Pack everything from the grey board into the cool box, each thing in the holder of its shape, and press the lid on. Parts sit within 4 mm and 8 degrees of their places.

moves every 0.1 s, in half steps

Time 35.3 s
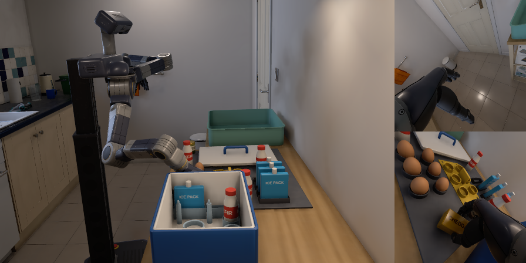C516 R490646547500600500583500556044t515517624i524576625m506576625r490540565l479539558e414615576 L399589833500600500442500418096t515512623i521394624m504394625r487393622l472396602e447540780

Rt502529493i499487497m500487496l501500497
R500494500t502529493i499485497m499486496r500500497
R500482500500502500500m499485496r500500497l501500498
R499462498500506500500l500500498
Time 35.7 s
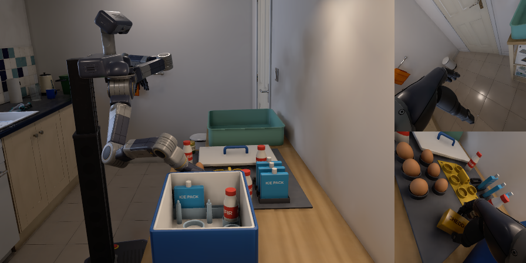C516 R490643547499600500584500555042t515518624i524575625m506575625r490540561l479539556e414615575 L399589833500600500442500418096t515512623i521394624m504394625r487393622l472396602e447540780

R499432498500516500500t503529492r500500497l500500498
R500408497500528500500e496484483
R502402493500536500500r500501497l500501498e496480477
R505406488500538500500
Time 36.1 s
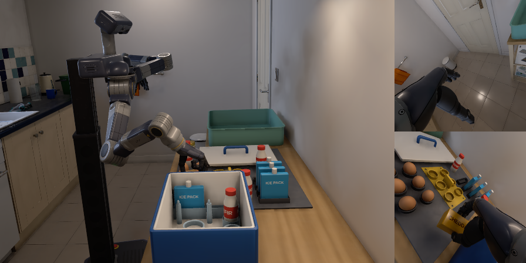C516 R491625546499600500593501535042t515518624i524575625m506575625r490540558l479540553e414612572 L399589833500600500442500418096t515512623i521394624m504394625r487393622l472396602e447540780

R507414483500538500500
R509420479500538500500i498485497r500501498l500501498
R512430477500538500500
R513436473500538500500
